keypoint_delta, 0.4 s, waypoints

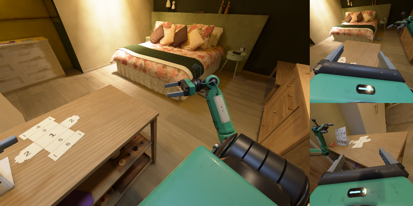R 68 328 500, -99 16 -6, -3 18 98, 110. L -405 239 181, 33 19 92, 89 25 -37, 110. Base. Camera 575, 0 64 77, 100 0 0

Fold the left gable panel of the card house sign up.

R342542534507462491511575441 L500500500500500500500500500 B500500500
